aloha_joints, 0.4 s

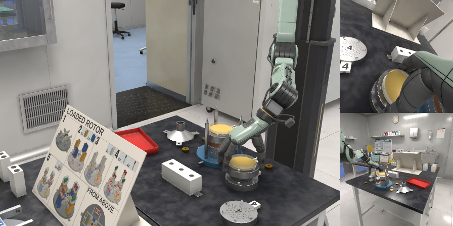R joints -27 24 66 -35 -76 76, 672 189 67, 4 4 -100, 73 -68 0, 100, tips 20 -1 149, 27 117 150, 5 118 150, -16 112 145. Torso joints 773. Base. Camera 1739 798 749, -70 -61 -38, -66 76 0
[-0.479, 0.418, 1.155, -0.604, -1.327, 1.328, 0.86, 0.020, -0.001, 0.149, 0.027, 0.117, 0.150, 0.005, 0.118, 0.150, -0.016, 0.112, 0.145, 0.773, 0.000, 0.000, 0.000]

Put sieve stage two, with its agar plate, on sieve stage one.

[-0.477, 0.422, 1.128, -0.597, -1.306, 1.321, 0.74, 0.020, 0.024, 0.150, 0.026, 0.101, 0.152, 0.007, 0.108, 0.150, -0.016, 0.112, 0.145, 0.773, 0.000, 0.000, 0.000]
